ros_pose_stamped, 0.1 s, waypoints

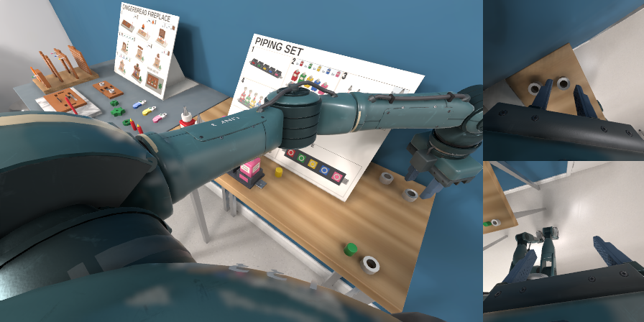R 287 -326 242, 0 0 -100, 0 -100 0, 110. L 590 -55 48, 13 -11 -99, -66 -75 -1, 42. Base. Camera 90 54 437, 52 47 -72, 67 -75 0
right_pose: {position: {x: 0.2872, y: -0.3262, z: 0.2420}, orientation: {x: 1.000, y: 0.000, z: 0.002, w: 0.000}}
right_gripper: {position: 0.1100}
left_pose: {position: {x: 0.5903, y: -0.0555, z: 0.0482}, orientation: {x: 0.933, y: -0.350, z: 0.081, w: 0.028}}
left_gripper: {position: 0.0417}
base: {forward: 0.0000, left: 0.0000, turn_left: 0.000}

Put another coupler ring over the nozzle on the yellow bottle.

right_pose: {position: {x: 0.2874, y: -0.3263, z: 0.2419}, orientation: {x: 1.000, y: -0.001, z: 0.000, w: 0.000}}
left_pose: {position: {x: 0.5899, y: -0.0558, z: 0.0339}, orientation: {x: 0.933, y: -0.350, z: 0.081, w: 0.028}}
base: {forward: 0.0000, left: 0.0001, turn_left: 0.000}
